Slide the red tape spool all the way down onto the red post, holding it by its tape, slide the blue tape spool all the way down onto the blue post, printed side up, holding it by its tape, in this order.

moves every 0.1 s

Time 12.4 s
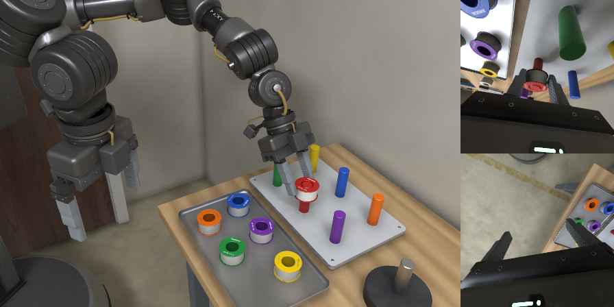C536 R455606364500600500545500590110e391512354 L538645419533586460578500563044e474564490

L500525500
L500519500e501510497
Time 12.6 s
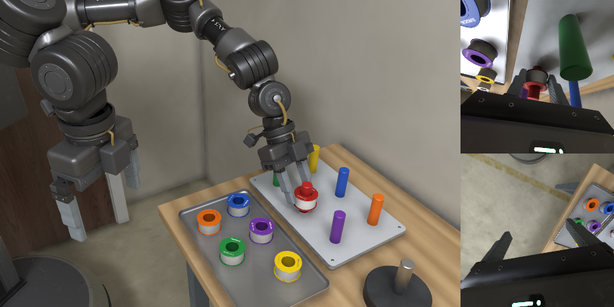C536 R455606363500600500545500590110e391512354 L538650419532586460578500563044e475568490

L500512500e500504499
L499507500
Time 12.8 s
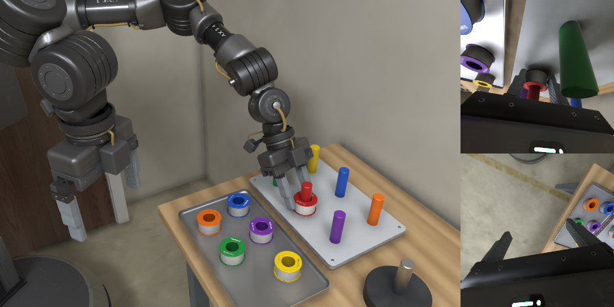C536 R455606363500600500545500590110e391512354 L538654419532586460578500562044e475569489

hold
hold
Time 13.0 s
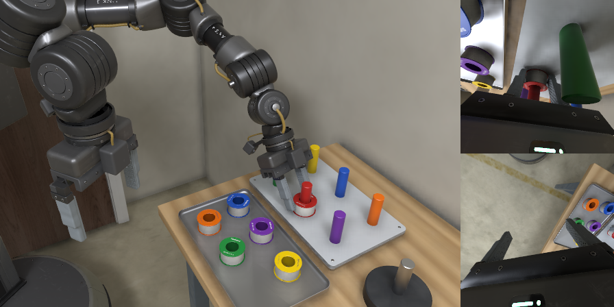C536 R455606363500600500545500590110e391512354 L537654419533586460578500563044e475569489

hold
L500501500500500500514
hold
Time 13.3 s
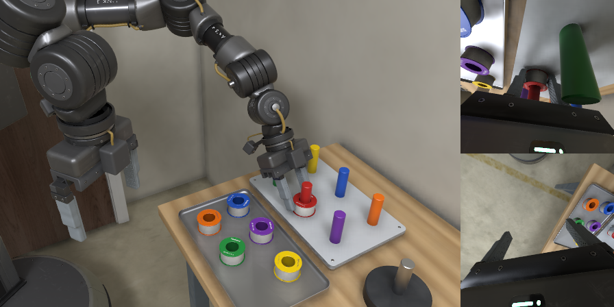C536 R455606363500600500545500590110e391512354 L537654419533585460578500563044e475569489

hold
hold
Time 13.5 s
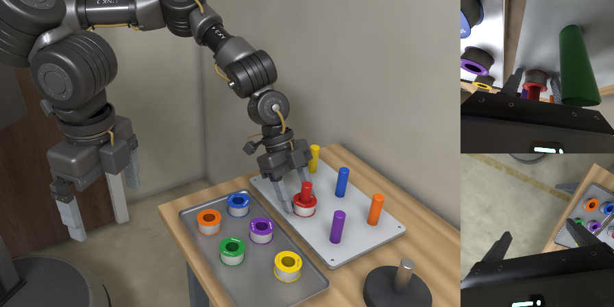C536 R455606364500600500545500590110e391512354 L537655419533586460578500563058e475570489

hold
hold
L500495500
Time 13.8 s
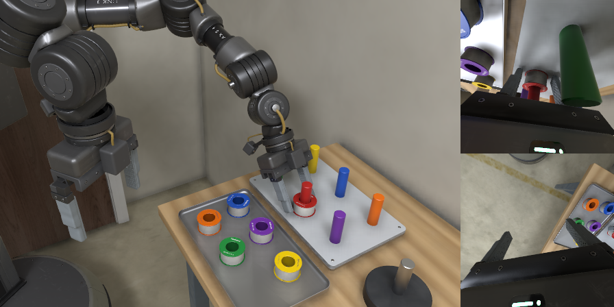C536 R455606363500600500545500590110e391512354 L537655419533586460578500563058e475570489

L500487500
L499474500
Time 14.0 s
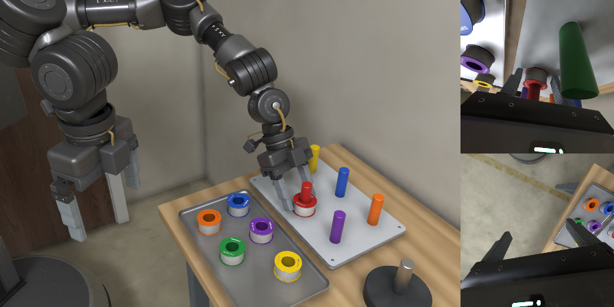C536 R455606363500600500545500590110e391512354 L538652419533585460578500563058e475568489

L496461500
L487456501500499500500
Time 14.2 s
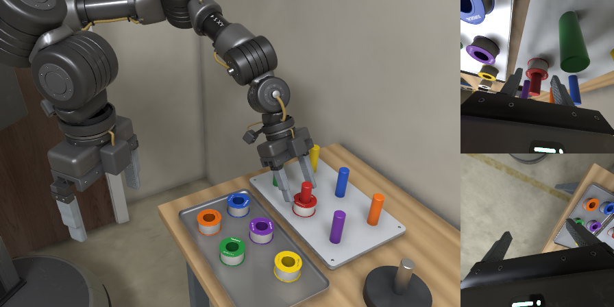C536 R455606363500600500545500590110e391512354 L537645419533585460578500563058e474564491

L473461503500496500500e493469519
L460472504500494501500e492473522
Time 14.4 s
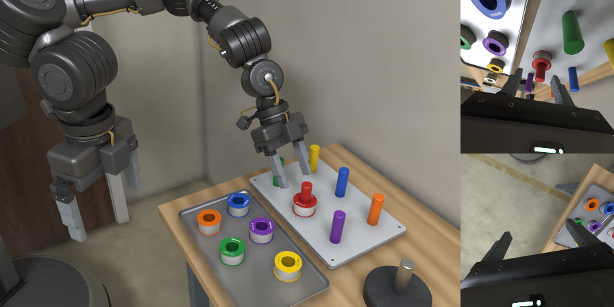C536 R455606363500600500545500590110e391512354 L532636420534585460576500565058e473558495

L451485505500493501500e493481522
L447499504500493501500e495491518
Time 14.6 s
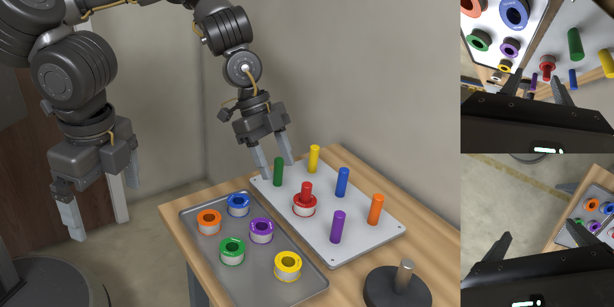C536 R455606363500600500545500590110e391512354 L522633421536585462573500568058e471553500

L447509504500493500500e497496512
L455521504501494501500
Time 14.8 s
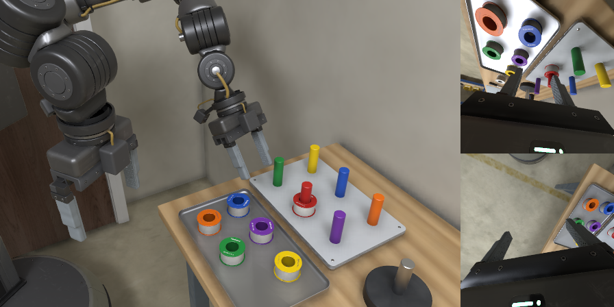C536 R455606364500600500545500590110e391512354 L511634422538585464569500572058e471552503

L469531503501496501500
L481534502
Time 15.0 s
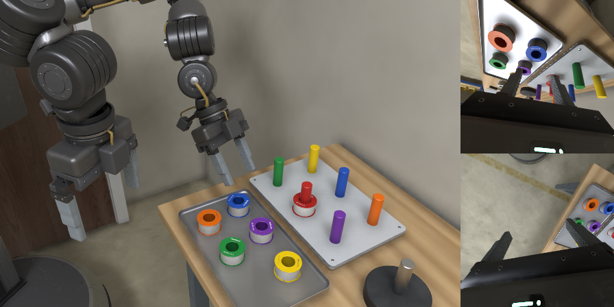C536 R455606363500600500545500590110e391512354 L504640422539586466567500574058e471555502

L492526501500499500500
L497515500
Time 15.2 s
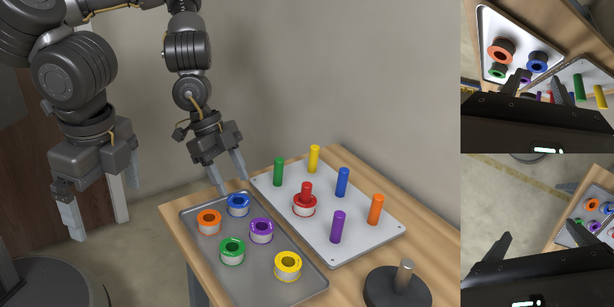C536 R455606363500600500545500590110e391512354 L502646423539586466566500575058e472558502

L498506500
L499501500
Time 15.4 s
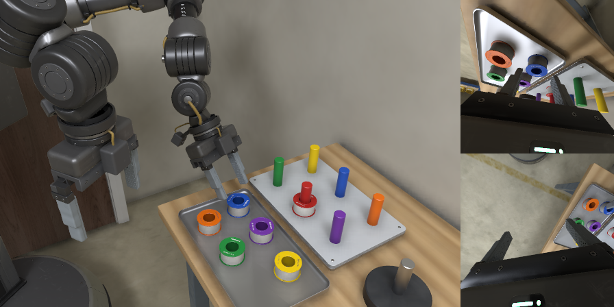C536 R455606364500600500545500590110e391512354 L502647423539586466566500575058e473559502

hold
hold
hold
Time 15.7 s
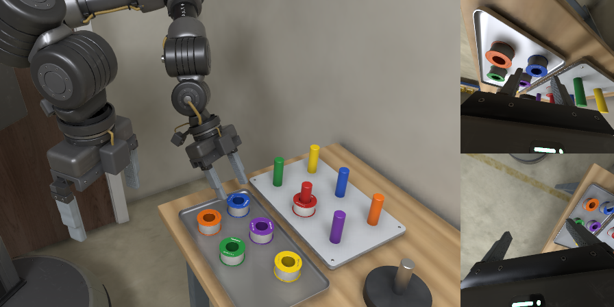C536 R455606364500600500545500590110e391512354 L502648423539586466566500575058e473560502

hold
hold
L500506499
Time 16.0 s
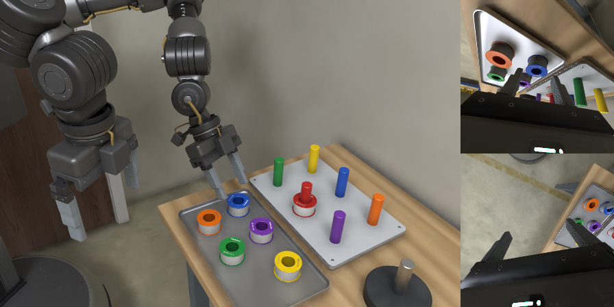C536 R455606363500600500545500590110e391512354 L502648423539586466566500575058e473560502

L501512498
L501517499
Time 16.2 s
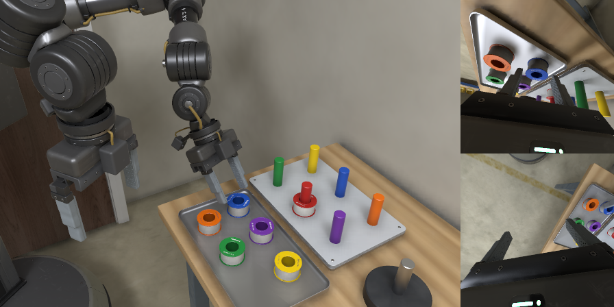C536 R455606363500600500545500590110e391512354 L502651422539586466566500575058e473561501

L501518500e502509496
L499516500
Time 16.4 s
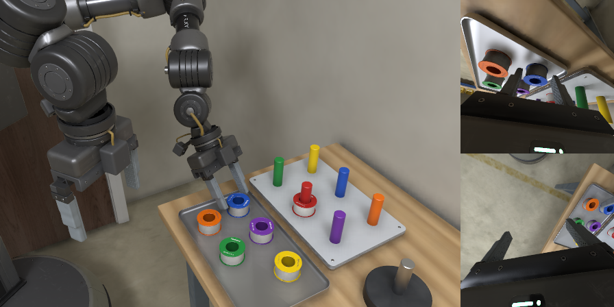C536 R455606363500600500545500590110e391512354 L502655422539586466566500575058e473563500

L499511499
L500507500
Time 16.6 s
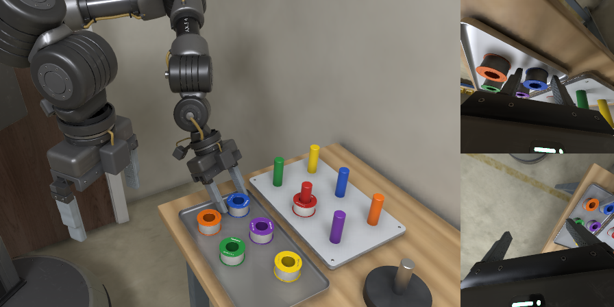C536 R455606363500600500545500590110e391512354 L502657422539586466566500575058e474565500

hold
hold
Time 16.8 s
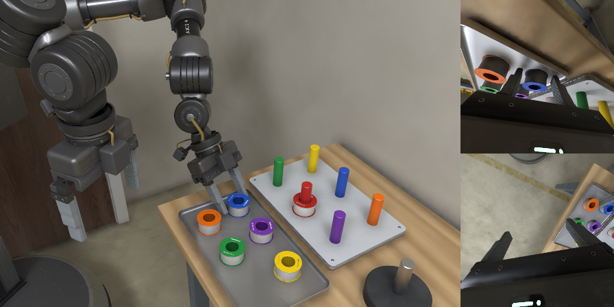C536 R455606364500600500545500590110e391512354 L502657422539586466566500575058e474566500

hold
L499500500500500500497
hold
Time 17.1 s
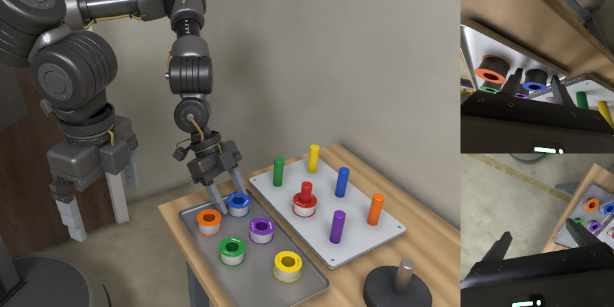C536 R455606363500600500545500590110e391512354 L502657422539586466566500575058e474566500

L500500500
L500500500500500500497
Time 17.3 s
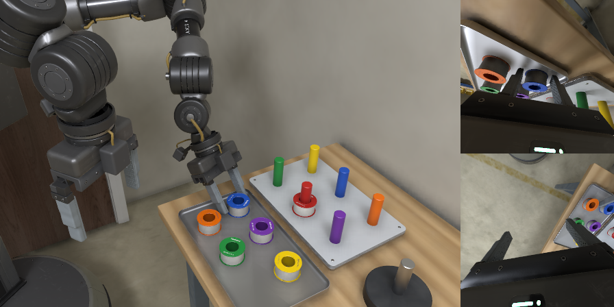C536 R455606364500600500545500590110e391512354 L502657422539586466566500575052e474566500

hold
L500499500500500500497
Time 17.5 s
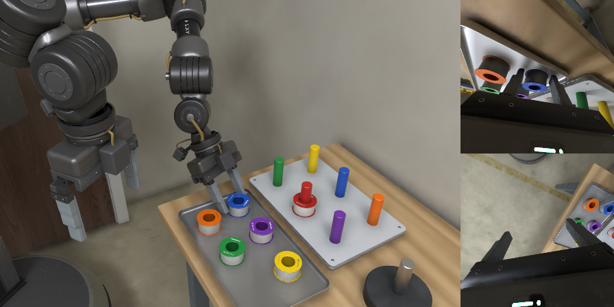C536 R455606363500600500545500590110e391512354 L502657422539586466566500575049e474566500

hold
L500500500500500500497
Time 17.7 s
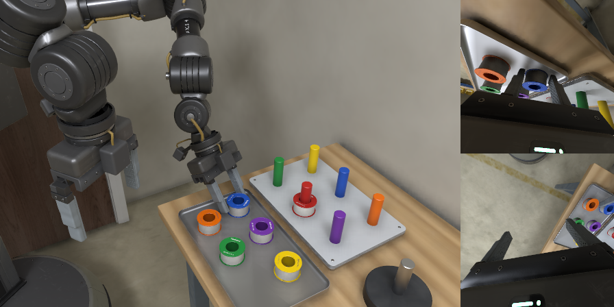C536 R455606363500600500545500590110e391512354 L502657422539586466566500575046e474566500

hold
L500500500500500500497
